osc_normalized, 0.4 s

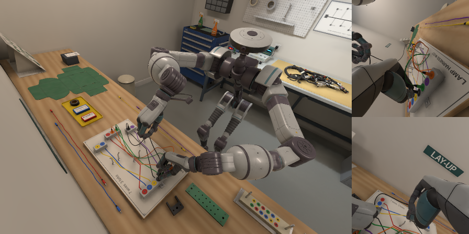R 929 4 258, 14 -1 -99, 99 1 14, 0, tips 24 51 134, 28 65 135, 9 56 79. L 939 107 83, 59 -19 -78, 0 97 -24, 0, tips 19 -47 153, 25 -66 155, 8 -56 79. Base. Camera 1207 352 777, -59 -45 -67, -68 72 11

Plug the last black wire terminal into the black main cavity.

[0.000, 0.000, 0.000, 0.000, 0.000, 0.000, 1.00, 0.000, 0.000, 0.000, 0.000, 0.000, 0.000, 0.000, 0.000, 0.000, 0.006, 0.006, -0.049, -0.039, 0.006, -0.002, 1.00, -0.004, 0.003, -0.003, -0.002, -0.006, 0.000, 0.000, 0.000, 0.000, 0.000, 0.000, 0.000]
